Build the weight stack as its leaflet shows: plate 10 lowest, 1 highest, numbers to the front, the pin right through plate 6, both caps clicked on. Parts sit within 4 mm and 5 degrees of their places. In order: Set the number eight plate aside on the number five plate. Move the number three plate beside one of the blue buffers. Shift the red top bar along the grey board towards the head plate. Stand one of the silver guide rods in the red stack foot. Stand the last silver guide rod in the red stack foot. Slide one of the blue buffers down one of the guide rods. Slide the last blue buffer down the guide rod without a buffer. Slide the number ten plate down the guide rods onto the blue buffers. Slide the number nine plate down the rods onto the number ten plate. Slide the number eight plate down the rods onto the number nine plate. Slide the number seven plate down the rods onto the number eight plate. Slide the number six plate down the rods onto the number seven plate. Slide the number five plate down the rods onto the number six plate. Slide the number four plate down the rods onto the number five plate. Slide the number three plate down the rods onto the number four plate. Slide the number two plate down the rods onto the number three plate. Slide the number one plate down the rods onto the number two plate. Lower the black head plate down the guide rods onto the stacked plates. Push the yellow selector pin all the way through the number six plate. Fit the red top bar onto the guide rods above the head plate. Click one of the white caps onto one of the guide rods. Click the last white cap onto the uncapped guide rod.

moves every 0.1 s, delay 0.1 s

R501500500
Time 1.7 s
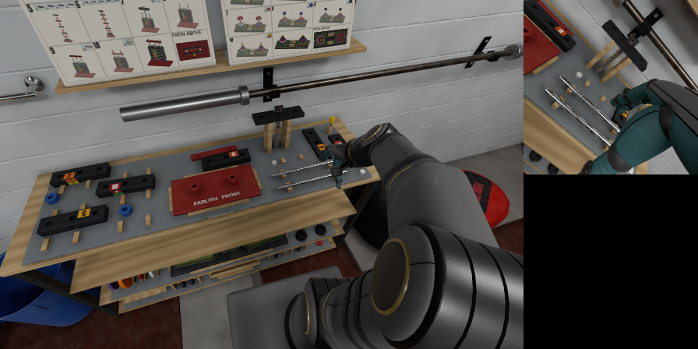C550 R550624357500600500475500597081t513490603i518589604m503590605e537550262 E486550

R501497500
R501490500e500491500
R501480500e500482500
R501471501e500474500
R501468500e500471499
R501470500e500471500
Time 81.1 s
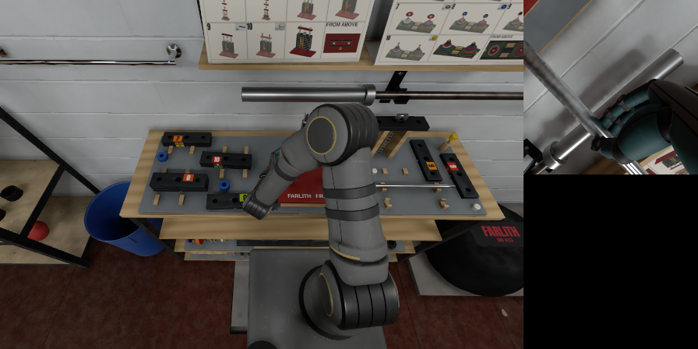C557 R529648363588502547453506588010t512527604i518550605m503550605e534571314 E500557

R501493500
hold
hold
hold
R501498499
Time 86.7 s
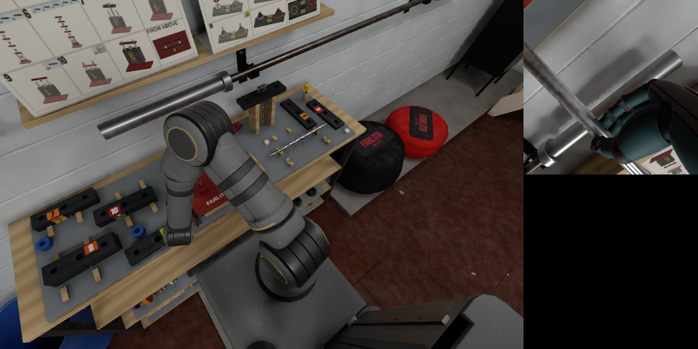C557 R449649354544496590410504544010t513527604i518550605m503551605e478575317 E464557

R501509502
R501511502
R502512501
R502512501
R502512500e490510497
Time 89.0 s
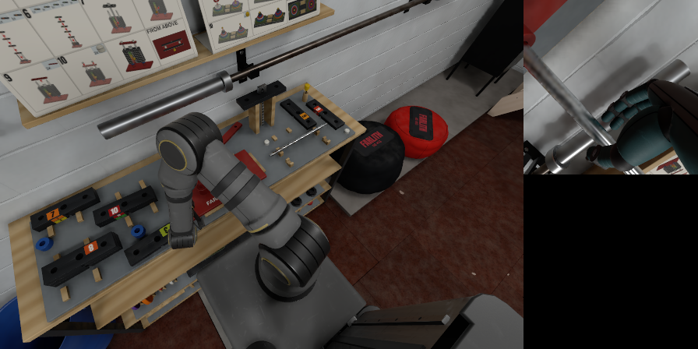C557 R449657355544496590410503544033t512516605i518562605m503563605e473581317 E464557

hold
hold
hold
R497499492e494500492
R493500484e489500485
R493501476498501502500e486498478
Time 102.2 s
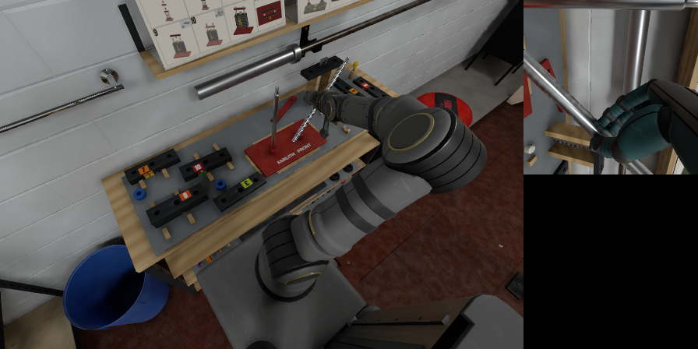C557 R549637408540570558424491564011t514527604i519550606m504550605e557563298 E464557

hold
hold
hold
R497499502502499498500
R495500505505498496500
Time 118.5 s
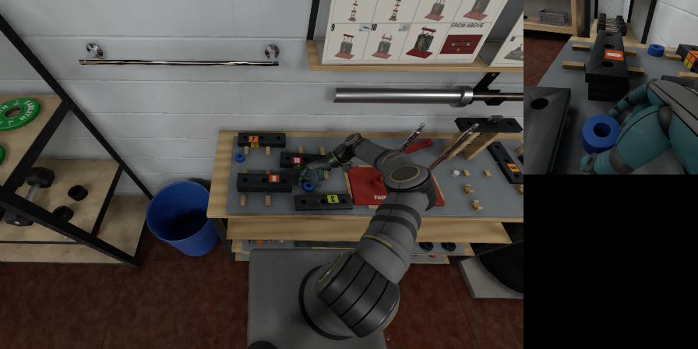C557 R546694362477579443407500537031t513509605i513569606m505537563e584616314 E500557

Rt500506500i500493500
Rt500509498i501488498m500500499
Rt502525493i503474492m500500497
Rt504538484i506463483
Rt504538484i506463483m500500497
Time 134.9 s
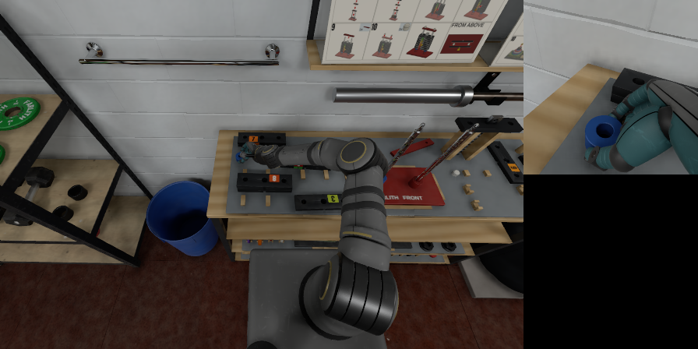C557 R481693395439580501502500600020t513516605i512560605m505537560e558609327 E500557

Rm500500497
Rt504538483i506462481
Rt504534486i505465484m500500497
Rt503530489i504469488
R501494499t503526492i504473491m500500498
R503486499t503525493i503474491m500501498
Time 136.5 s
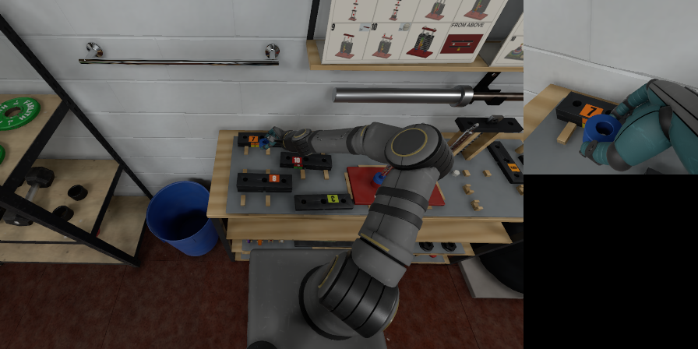C557 R508670393440580505509500600019t520517604i512560605m505538553e574586315 E500557

R565459494499508499500t496522494i504478493
R565459494499508499500t498524493i501475492
R565460494499508500500t501530490i504470488
R565460494499508500500t503536486i505465484
R565461494500508500500i507464484
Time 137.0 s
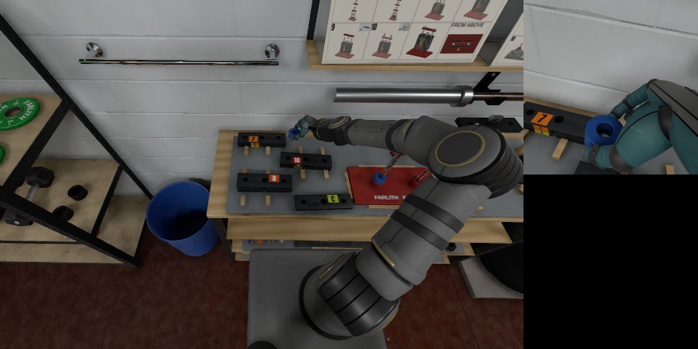C557 R534654391441580511519501598020t515516604i512561605m505538552e579572300 E500557

R566461494500509499500t502535486i507465484
R566462493500509499500i507466485
R566462492500509500500t501534487i506467485
R566464490500508500500t501533488i506467486
R567465489500508500500t501531489i506468487
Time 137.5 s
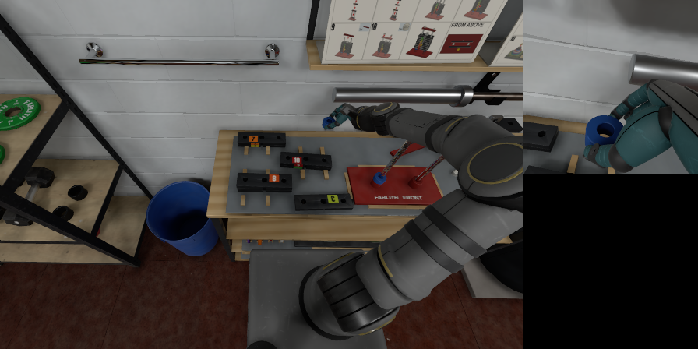C557 R559639389443581517531501595020t515517604i512560605m505538552e580564287 E500557

R567466487500508500500t501530490i505469488e496490483
R567467484500509500500t501529490i505470488
R567468482500508500500t500528491i505471489
R567470480500508501500t500527492i505472490
R568472478501508501500
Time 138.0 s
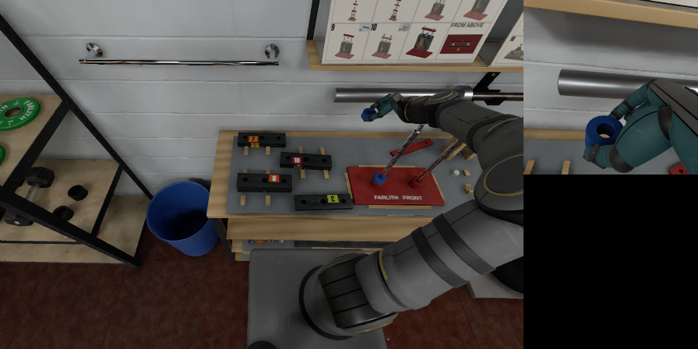C557 R586626385446580524541501591020t514516604i512560605m505538552e578560280 E500557

R567473476501508501500t502530490i503470488
R567474474501507500500t504532489i503468487
R566474473500507500500t504533488i504467486
R566476472500506500500t504532489i506468487
R565477472500506500500t503531490i505469488
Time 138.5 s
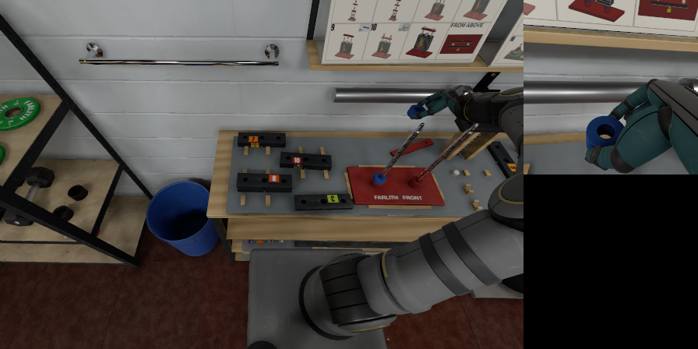C557 R612616376448580530550501586020t512516604i512560605m505538552e581561276 E500557

R562481473500505500500
R557485475500505500500
R548490478500504500500
R539495482t504532489i503468487
R528498486t505533488i503468486
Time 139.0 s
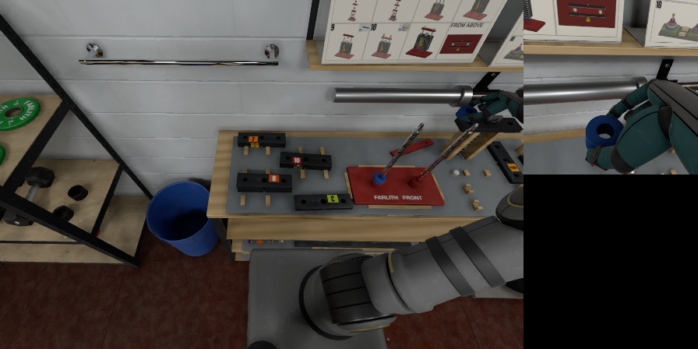C557 R636609366449580533556501583020t512516604i514560606m505538552e588567276 E500557

R516500492
hold
Rt506534487i504467485
hold
hold
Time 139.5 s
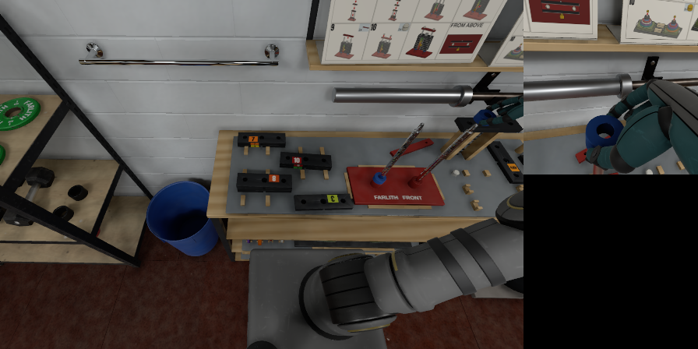C557 R644609363450580534557501582020t512516604i514560605m505538552e592571277 E500557

Rt503533488i506468486
Rt502532489i506469487
R498498500t501531490i506470488
Rt500530490
Rt500529491i505471489
Rt500528491i505472490
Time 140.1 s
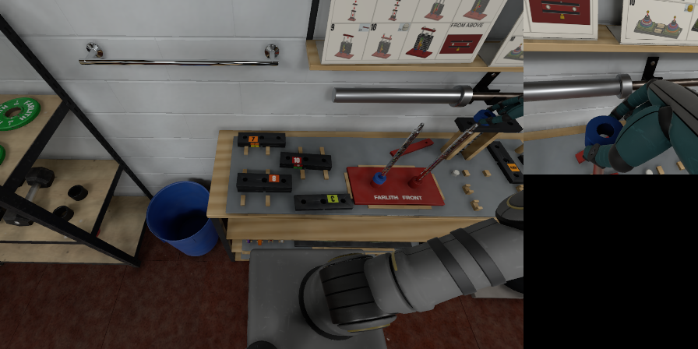C557 R644609363450580534557501582020t515516604i512560605m505538552e591571277 E500557

hold
Rt502530490i502470488
Rt505534488i503466485
R499500500t506537485i502464482
R498504500500501500500t508539483i502462480
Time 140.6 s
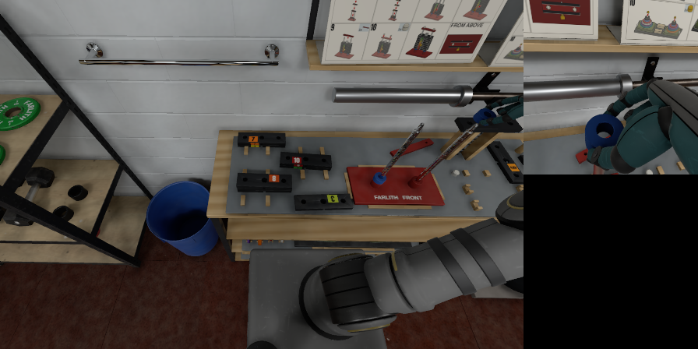C557 R644608363450580534557501582020t511517604i517560606m505538552e591571277 E500557

R497510500499501500500t507537485i505463482
R497518499t505535486i505465484
R497524499t504533488i505467486
R498529499t503531489i505469487
R499531500t502529491i504471489
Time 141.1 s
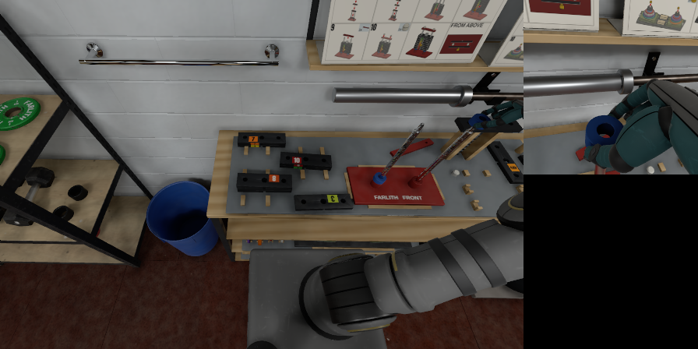C557 R643613363450580534558502582020t514516604i513560605m505538552e592571276 E500557

R499534500t502528492i505472490
R499538500t501526492i505474491
R499546500i505475491
R499554500t500525493i504476492e515520496
R499563500t502532489i501468486
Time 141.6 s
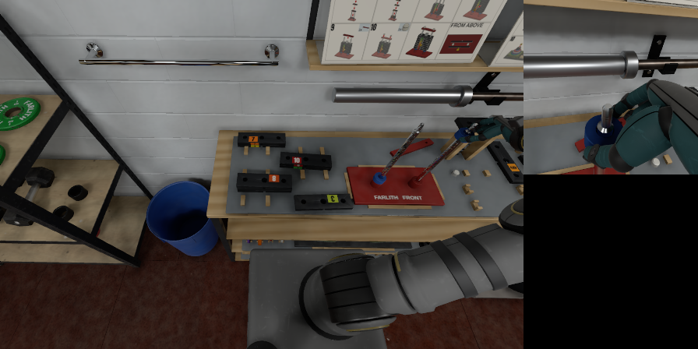C557 R643627363450580534558502582020t514516604i517560606m505538552e594574275 E500557

R499568499t505538484i503462481
R498570499t505539483i505462481
R498570500t505538484i506464482
R498568500t504535486i506465484
R499564500t503533488i505467486
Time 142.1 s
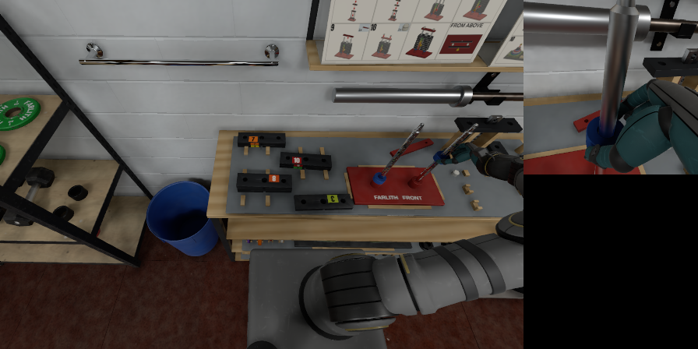C557 R643653363450580534558502582020t514517604i513560605m505538552e601586275 E500557

R498557500t503531489i505469487
R499548500t502527492i503472490
R498536500t502524493i504475491
R499527500t501521495i501478493
R499521500t505529491i494472488
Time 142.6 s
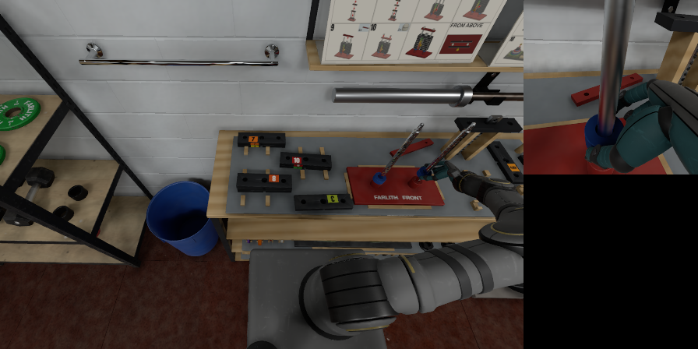C557 R643674363450580534558502582019t513517604i521559606m505538552e605600276 E500557

R499517499t508538484i501464481
R499511499t508538485i503465483
hold
Rt505535487i505466485
Rt502531489i505470488
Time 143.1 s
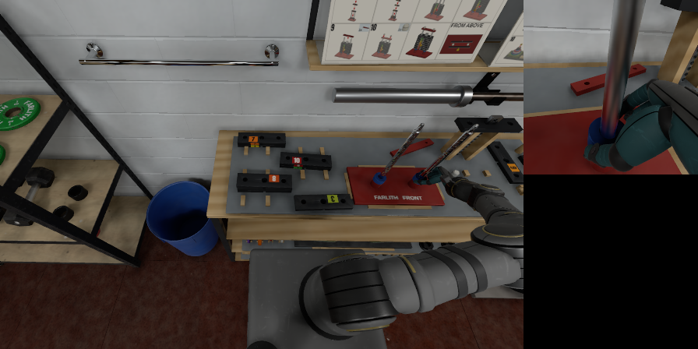C557 R643682363450580534558502582019t516517605i513559605m505538552e606605277 E500557

Rt500525492i504475491
Rt500518495i503481494
Rt499512497i502487497
Rt500504499i501495499
Rt501500500i500499500
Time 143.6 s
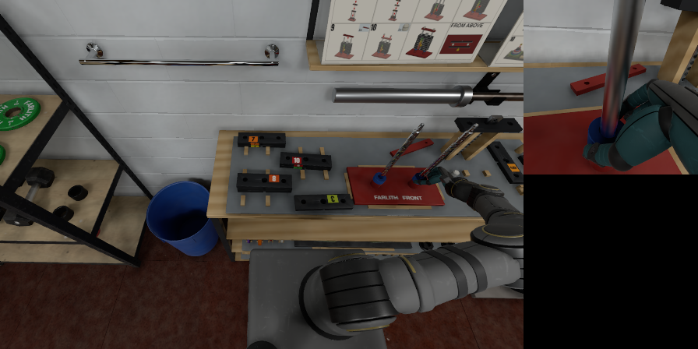C557 R643682363450580534558501582019t516517604i512560605m505538552e606605277 E500557

Rt501499500i500501500
Rt500499500i500501500
Rt500498500i500501500
Rt499494500i500504500m500500502
R499499500t498491500i500510500m500499505
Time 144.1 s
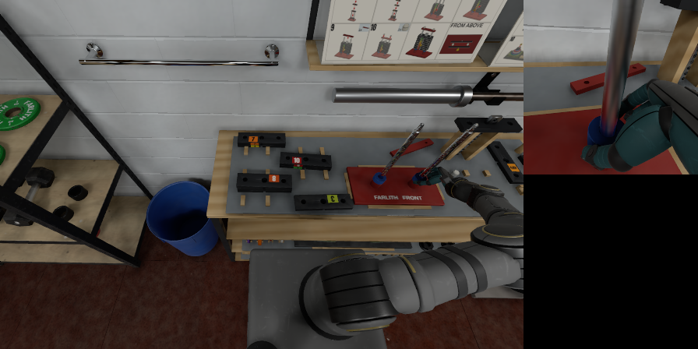C557 R643682363450580534558502582023t516515604i512563606m505538552e606605277 E500557

Rt497490500i500512500m500498506
Rt498494500i501507500m500499506
Rt498497500m500500505
Rm500501504
Rt499500500
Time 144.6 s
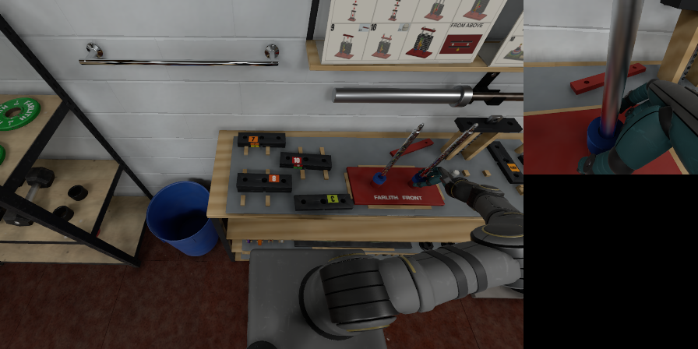C557 R643682363450580534558502582037t514505605i512574606m505536559e606605277 E500557

hold
hold
R504490496
R509482492
R513473487
R512468484
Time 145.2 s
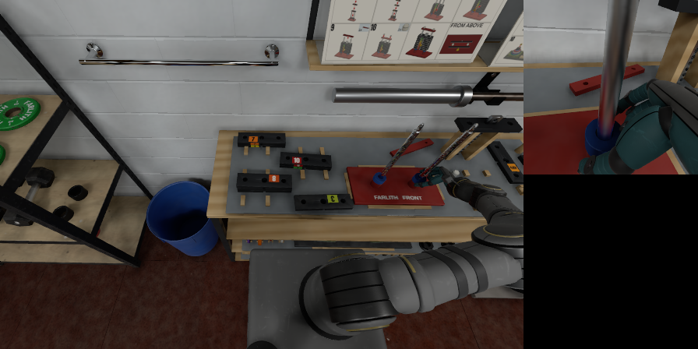C557 R644680362450580534558502582038t513505605i513574606m505537562e606604276 E500557

R506465479
R498464475499500500500
R485461469498500500500
R474457464496499499500
R463455461494497497500
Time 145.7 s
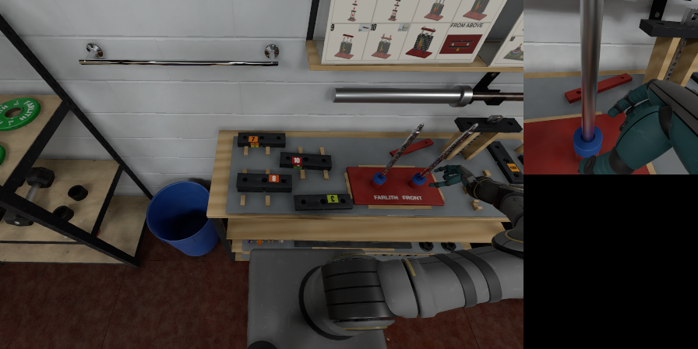C557 R646668354450580533558502581038t513505605i513574606m505537562e604593270 E500557

R455456461492495494500
R449459467491493492500
R446464473491491492500
R445470483491490491500
R444476492492490491500
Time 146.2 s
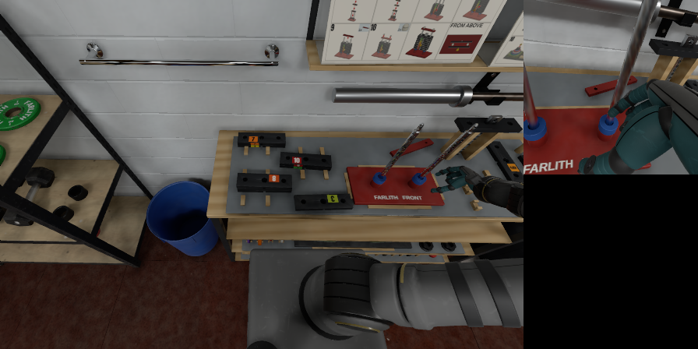C557 R630651340456587523554505584038t513505605i513574606m505537562e591569260 E500557

R443482502492490491500
R442487510492489490500
R439493520493487489500
R436498528493486487500
R434503536495485486500
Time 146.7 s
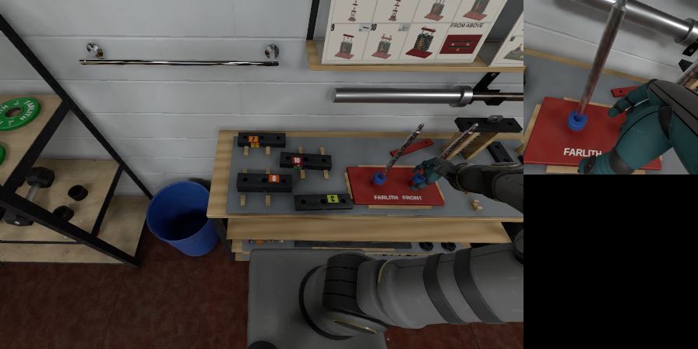C557 R609644340466594508543508590038t513505605i513574606m505537562e574555262 E500557

R435507541496484485500
R436511544498484485500
R438515546499484485500
R440519545500486486500
R442523544501487487500
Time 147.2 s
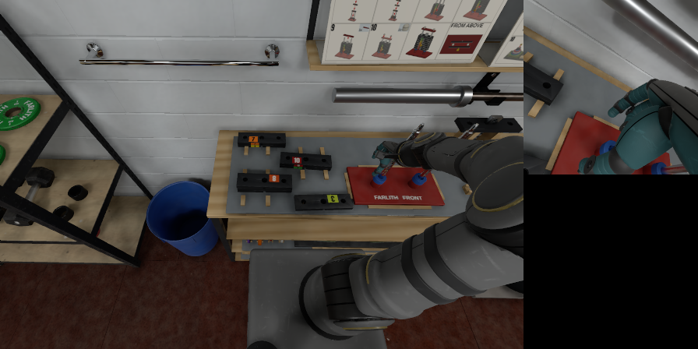C557 R585648355484599497525506597038t513505605i513574606m505537562e565552273 E500557

R442527543502489489500
R443531541503491491500
R446532537
R452532531503497496500
R461529525
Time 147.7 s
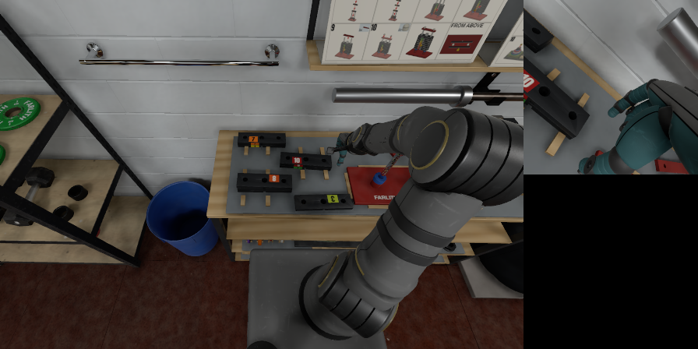C557 R564659371498600498511502599038t513505605i513574606m505537562e557555292 E500557

R469524519
R480515512
R489508505
hold
hold
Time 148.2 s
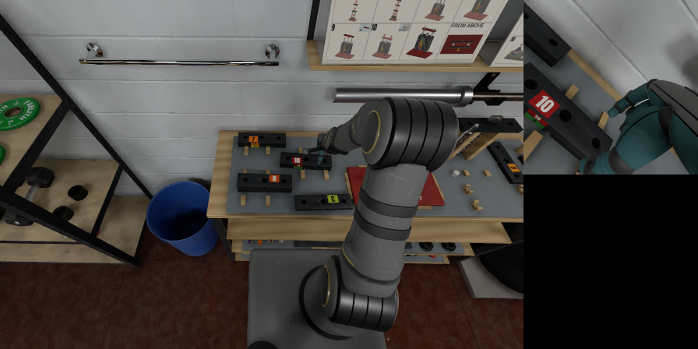C557 R553667379500600499511501599038t513505605i513574606m505537562e548560302 E500557

hold
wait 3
R501500499
hold
hold
hold
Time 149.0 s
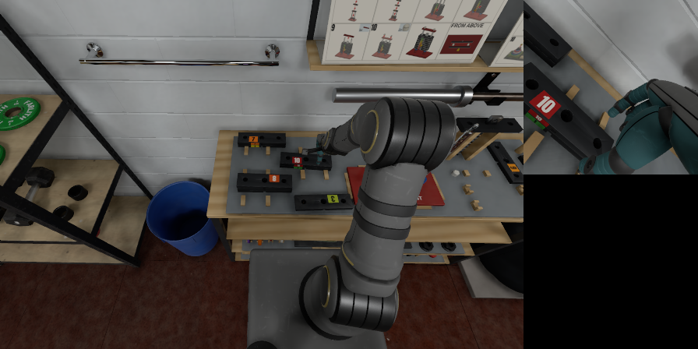C557 R552668379500600500511500599038t513505605i513574606m505537562e548560303 E500557

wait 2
Rt500497500i501504500m500500508
Rt500492500i503510500m499508526
Rt500487499i504512499m498532539
Rt500488498i504511498m499545534
Rt500492499m499543518
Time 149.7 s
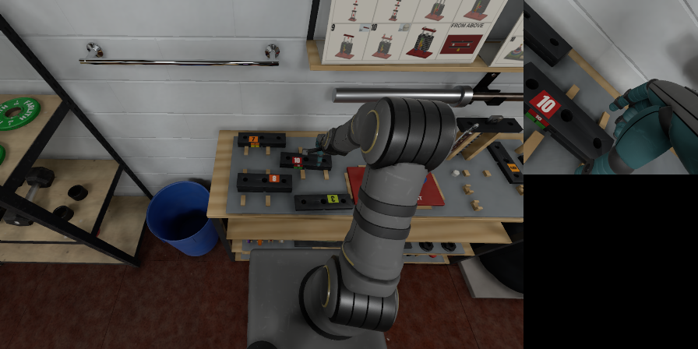C557 R552668379500600500510500599061t513495604i516584605m504552596e548560303 E500557

Rm500525503
Rm500513500
hold
hold
hold
hold
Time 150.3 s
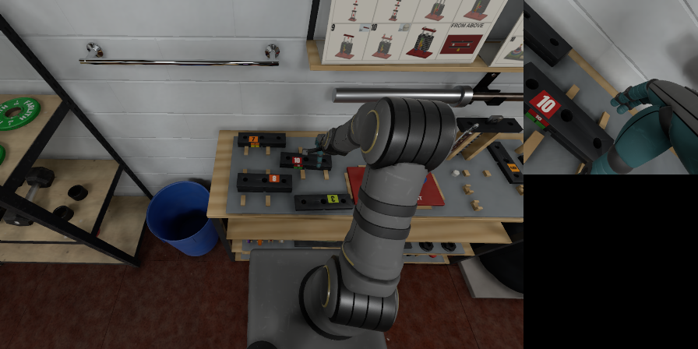C557 R552668379500600500510500599081t513489603i518589604m504589606e548560303 E500557

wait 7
R497506505t500504501i500498501m500499499
R494514511501499501500t500509501i500491501m500495499
R490524518t500509501
R487531523m500494500
R486536524501499500500t500501500i500499500m500499500
R487539521501499500500t500507501i500495501m500496501
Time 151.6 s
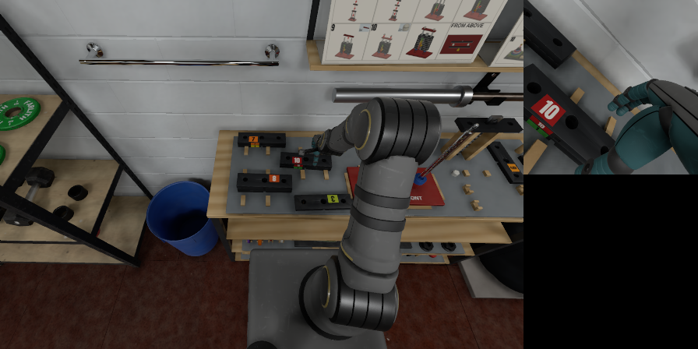C557 R550674383499600500510500600071t513498604i518580605m504584605e548565309 E500557

R492536515t499500500i500500501m500496500
R495532509t500499500
R498526504i500502500
R499521501
R499513500
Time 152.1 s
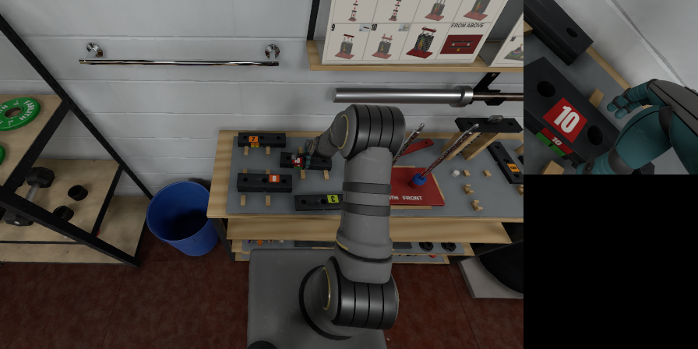C557 R547688389499600501509499600068t513499605i518580606m504580605e546576318 E500557

R500507499
hold
R500500499
hold
hold
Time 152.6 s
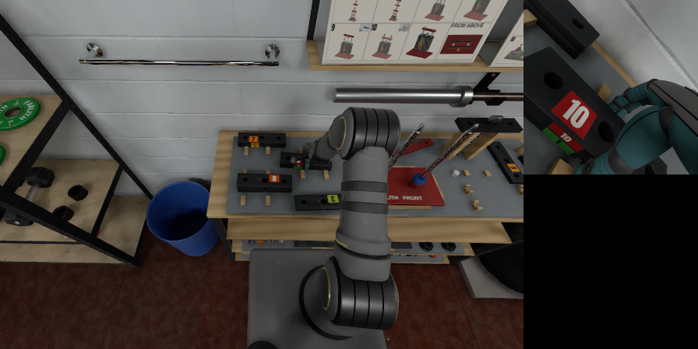C557 R547691389499600501509499600068t513499605i518580606m504579605e547579320 E500557

Rt500505500i500497500m500494501
Rt500510500i500491500m500488501
Rt500511500i500490500m500488500
Rt500511500i500490500m500488500
Rt500498500i500490500m500500499
Rt500506500i500498500m500497499
Rt501524497i500489498m500492498
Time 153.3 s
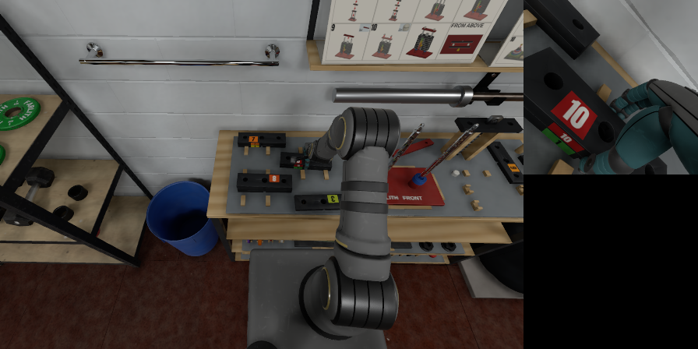C557 R547691389499600501509499600052t513505605i518569606m504570606e547579320 E500557

Rt502540491i500480496m500486497
Rt502542487i499475494m500485496
Rt502542486i500474493m500481495
Rt502542486i500474493m500480495
hold
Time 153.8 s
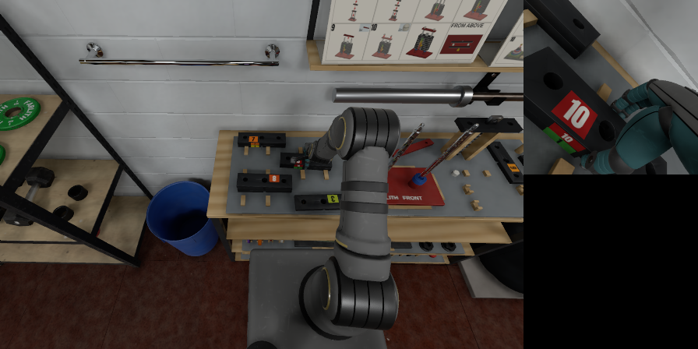C557 R547691389499600501509499600047t514509604i517567605m504570605e547579320 E500557

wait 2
R500494500
R500490500
R500483500
R499476500
R496467499
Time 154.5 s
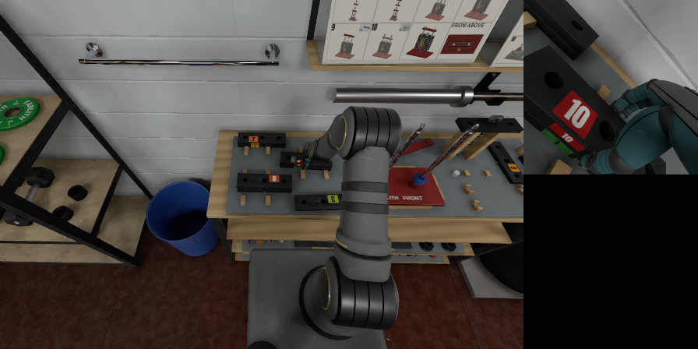C557 R547690389499600501509499600046t514509605i517567605m504570605e547578319 E500557

R491456498501499500500
R483446497
R475439495500498500500
R469435494
R464433493499497501500
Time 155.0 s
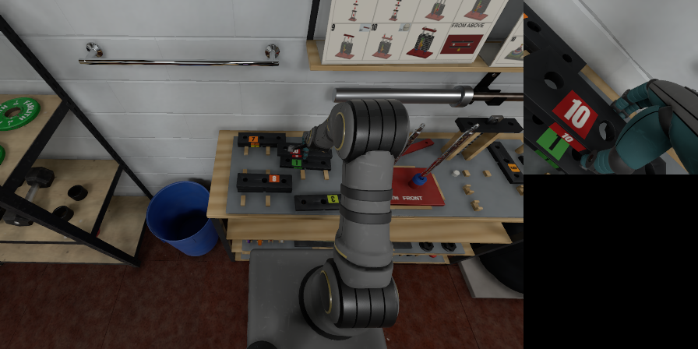C557 R541673388500600501507499600046t514509605i517567605m504570605e542568311 E500557

R461432493
R459431493500497501500
R458432492500497500500
R456433491500497500500t501542486
R455434489
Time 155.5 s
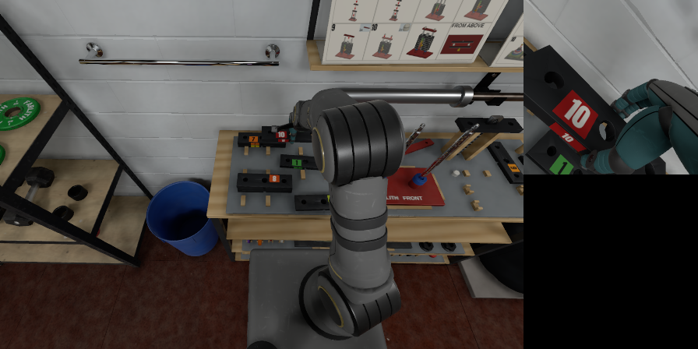C557 R528651386499600501504499600046t514509605i517567605m504570605e530557296 E500557

R455435488500498500500
R456435485
R457436481
R460436476500499500500
R464437472
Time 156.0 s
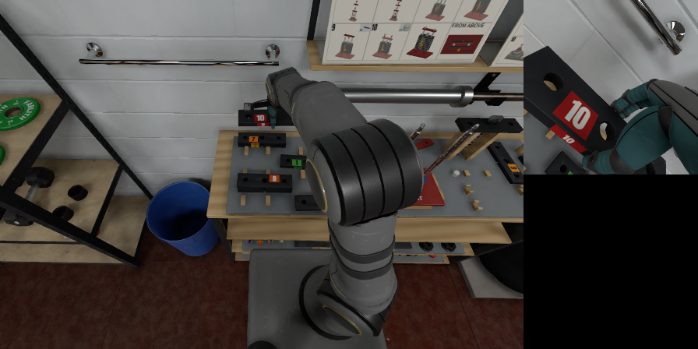C557 R509625381499600501501499600046t512509604i517567605m504570605e527552283 E500557

R470441470501499500500
R476446470
R481455474
R486464479
R491475486
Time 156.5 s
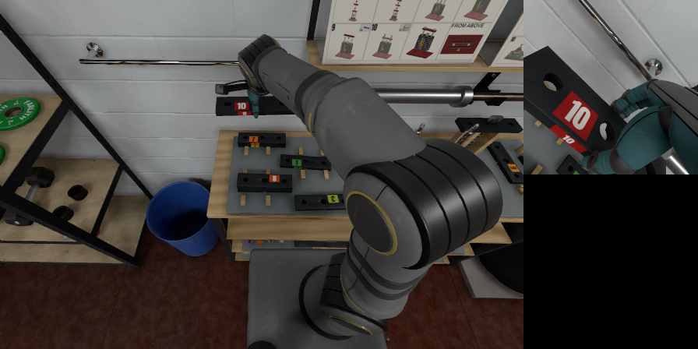C557 R498606370499600501500499600046t512509604i517567605m504570605e534548273 E500557

hold
hold
hold
hold
hold
B500496500
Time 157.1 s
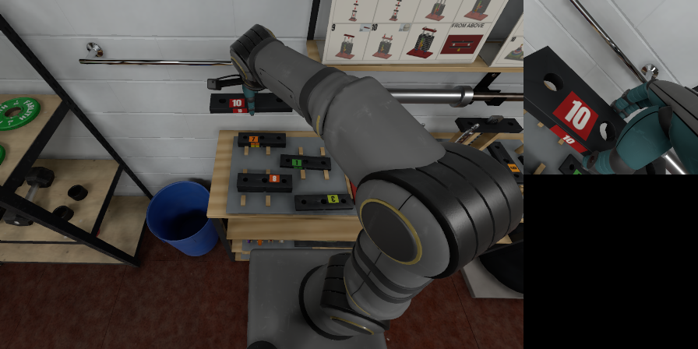C557 R497602368499600501500499600046t512509604i517567605m504570605e537548272 E500557

B500489500
R502495499500500500500 B500480500
B500471500
B499463500
R502496499 B499455500
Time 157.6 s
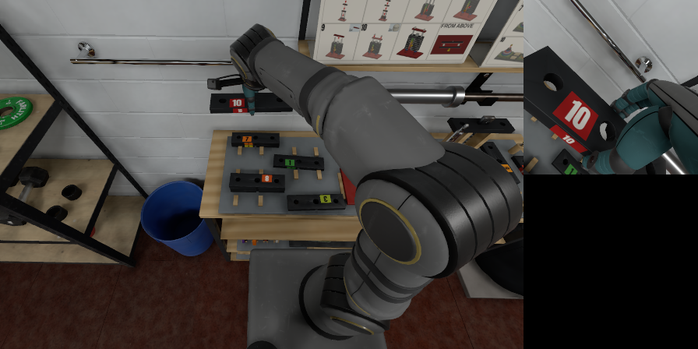C557 R497602368500600501500499600046t512509604i517567605m504570605e536548272 E500557

B499448500
B500442501
B499437501
B499432500
B499428500
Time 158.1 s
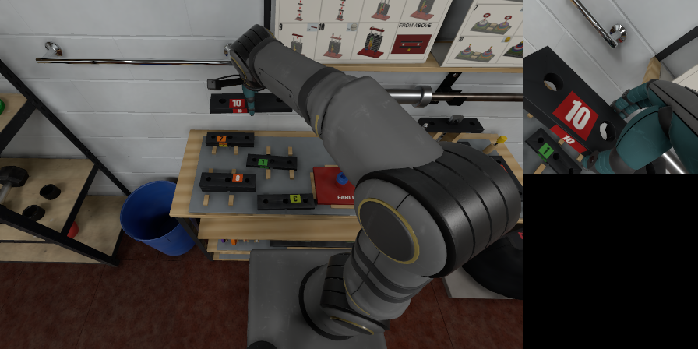C557 R497602368499600501500499600046t512509604i517567605m504570605e534548272 E500557

B499425500
B499425501
B499424500
R502494496 B500424500
B499425499
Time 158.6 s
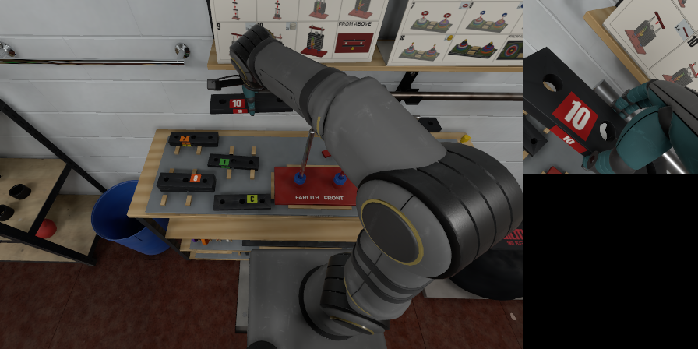C558 R497603367499600501501499600046t511510604i517567605m504570606e532548269 E500557

B498428500
Rt504541486i500476494m499479494 B499431500
B500436501
B500442501
B499449501
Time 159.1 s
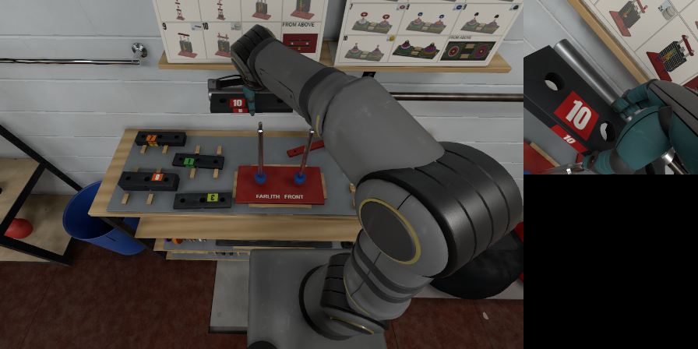C557 R497602368499600501500499600046t512510604i517567605m503570605e534548272 E500557

B499455500
B500463500
B500470500
B500479500
B500487500
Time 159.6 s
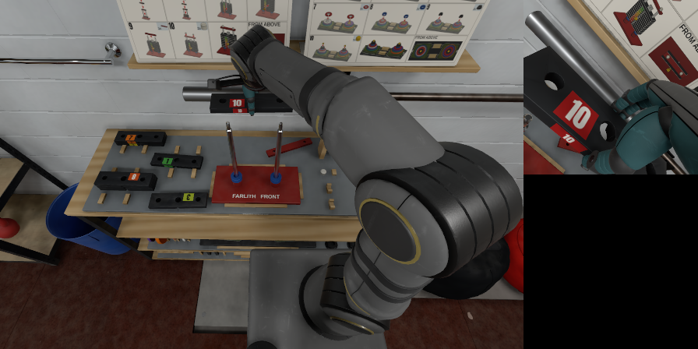C557 R497602368499600501500499600046t513510604i516567605m503570605e536548272 E500557

hold
hold
hold
hold
hold
